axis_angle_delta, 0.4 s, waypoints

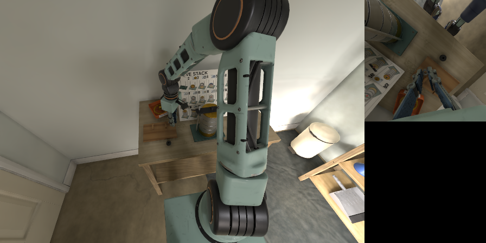R 484 86 111, 0 0 -100, -81 58 0, 17. Base. Head -10 50. Camera -4 122 692, 63 -11 -77, -17 -98 0

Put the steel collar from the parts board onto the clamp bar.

position: -1.4 -8.9 13.6; rotation: 0.02 0.02 1.00 24.9; gripper: 0.9
base: 0.0 0.0 0.0
